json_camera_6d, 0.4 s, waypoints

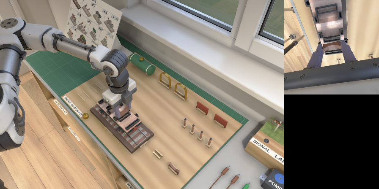R -70 56 856, 5 66 75, 69 -56 45, 43. Base. Camera 817, -5 -66 -75
{"arm": {"position": [-0.070, 0.056, 0.856], "rotation": [-0.718, -0.498, 0.486, 0.695, -0.562, 0.449], "gripper": 0.043}, "base": [0.000, 0.000, 0.000]}

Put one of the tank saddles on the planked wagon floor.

{"arm": {"position": [-0.071, 0.061, 0.866], "rotation": [-0.667, -0.537, 0.516, 0.743, -0.526, 0.414], "gripper": 0.040}, "base": [0.000, 0.000, 0.000]}
